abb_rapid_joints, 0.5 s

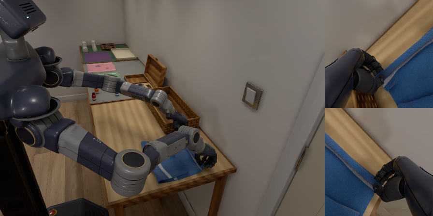R joints 41 79 -97 66 69 -44 23, 656 -228 820, 0 0 -100, 98 19 0, 2, tips 16 42 122, 21 59 124, 4 60 125, -12 57 122, -28 59 109. L joints 9 70 -80 58 42 -60 46, 656 4 822, 0 0 -100, -99 16 0, 3, tips 17 -44 121, 21 -62 125, 5 -61 125, -12 -57 122, -28 -60 109. Torso joints 517. Base. Camera 212 -812 1507, 33 80 -50, 93 -36 4
T_ROB_R: MoveAbsJ [40.6,79.0,-97.0,66.3,68.9,-44.0,22.8], vmax, fine, tool0;
T_ROB_R: g_MoveTo 2.3;
T_ROB_R: Set_thumb [16.4,42.2,121.6];
T_ROB_R: Set_index [21.0,58.9,124.5];
T_ROB_R: Set_middle [4.3,60.2,124.8];
T_ROB_R: Set_ring [-12.4,56.6,121.6];
T_ROB_R: Set_little [-27.8,58.6,109.5];
T_ROB_L: MoveAbsJ [8.9,70.2,-79.5,58.3,41.8,-60.0,46.3], vmax, fine, tool0;
T_ROB_L: g_MoveTo 2.7;
T_ROB_L: Set_thumb [17.2,-43.7,120.9];
T_ROB_L: Set_index [20.9,-62.1,124.8];
T_ROB_L: Set_middle [4.5,-60.8,124.7];
T_ROB_L: Set_ring [-12.3,-57.3,121.6];
T_ROB_L: Set_little [-27.9,-59.6,109.5];
Set_torso [516.9];
Set_base [0.0,0.0,0.0];

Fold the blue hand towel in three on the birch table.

T_ROB_R: MoveAbsJ [41.4,79.5,-96.9,67.7,68.4,-44.3,23.6], vmax, fine, tool0;
T_ROB_R: g_MoveTo 0.0;
T_ROB_R: Set_thumb [16.6,54.4,116.8];
T_ROB_R: Set_index [20.6,50.0,121.6];
T_ROB_R: Set_middle [4.4,56.3,123.4];
T_ROB_R: Set_ring [-12.4,55.4,121.6];
T_ROB_R: Set_little [-27.8,57.3,109.5];
T_ROB_L: MoveAbsJ [9.6,70.4,-79.5,59.8,41.6,-61.0,46.7], vmax, fine, tool0;
T_ROB_L: g_MoveTo 0.0;
T_ROB_L: Set_thumb [17.4,-51.9,117.8];
T_ROB_L: Set_index [20.9,-51.1,121.8];
T_ROB_L: Set_middle [4.6,-56.9,123.6];
T_ROB_L: Set_ring [-12.3,-56.7,121.6];
T_ROB_L: Set_little [-27.9,-58.6,109.5];
Set_base [0.0,0.1,0.0];
